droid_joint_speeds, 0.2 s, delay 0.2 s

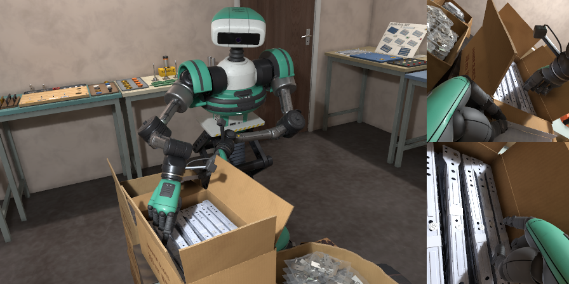R joints 59 50 -28 68 29 -80 34, 613 -533 884, -12 -8 -99, 79 -62 -4, 5, tips 22 65 109, 25 127 113, 6 43 73, -10 40 65, -21 38 58. L joints 57 -11 -82 81 -18 -47 154, 447 -361 923, 15 -97 -21, -98 -18 11, 0, tips 15 -43 124, 17 -52 126, 7 -45 63, -10 -43 56, -22 -42 51. Torso joints 212. Base. Camera 1391 -742 1483, -83 38 -40, 44 90 -5

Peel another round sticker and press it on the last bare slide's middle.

[0.00, 0.00, 0.00, 0.02, 0.00, -0.01, 0.01, 0.95, 0.003, 0.005, -0.005, 0.000, 0.000, 0.000, 0.000, 0.000, 0.000, 0.000, 0.000, 0.000, 0.000, 0.000, 0.000, 0.00, 0.00, 0.00, 0.00, 0.00, 0.00, 0.00, 1.00, 0.000, 0.000, 0.000, 0.000, 0.000, 0.000, 0.000, 0.000, 0.000, 0.000, 0.000, 0.000, 0.000, 0.000, 0.000, 0.000, 0.000, 0.000, 0.00]
